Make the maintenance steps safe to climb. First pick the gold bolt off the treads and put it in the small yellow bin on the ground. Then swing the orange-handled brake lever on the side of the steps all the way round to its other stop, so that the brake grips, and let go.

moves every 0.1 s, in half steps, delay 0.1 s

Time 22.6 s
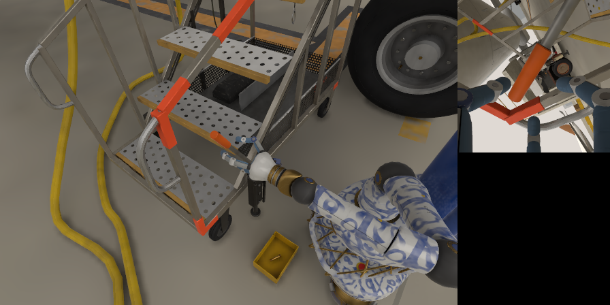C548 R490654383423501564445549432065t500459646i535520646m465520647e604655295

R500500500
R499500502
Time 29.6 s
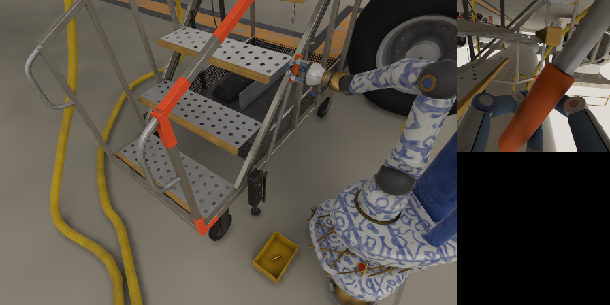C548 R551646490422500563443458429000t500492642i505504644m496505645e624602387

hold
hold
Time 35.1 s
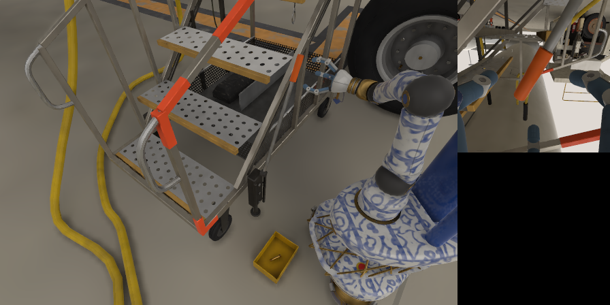C548 R573648477422499563444455430099t500442647i550529647m450529647e608602372

hold
hold
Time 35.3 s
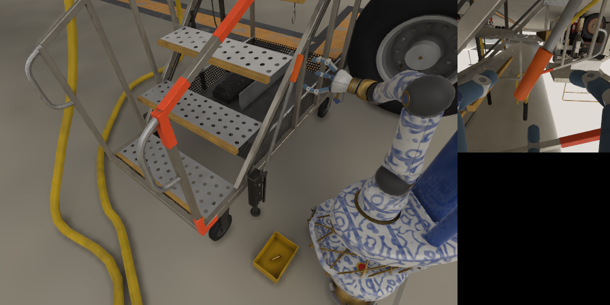C548 R572648477422499563444455430099t500442647i550529647m450529647e608602372

hold
hold
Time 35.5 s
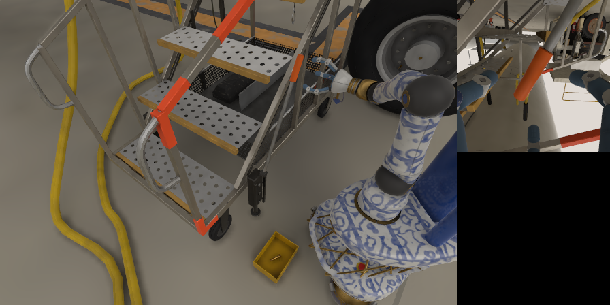C548 R572648477422499563444455430099t500442647i550529647m450529647e608602372

hold
hold
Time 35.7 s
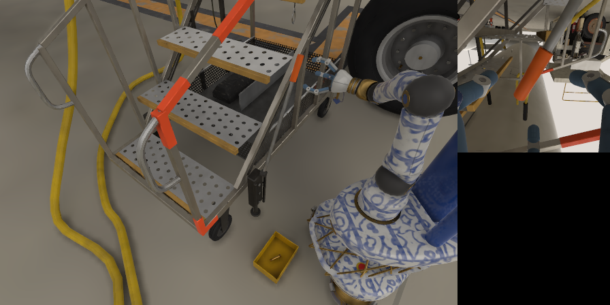C548 R572648477422499563444455430099t500442647i550529647m450529647e608602372

done
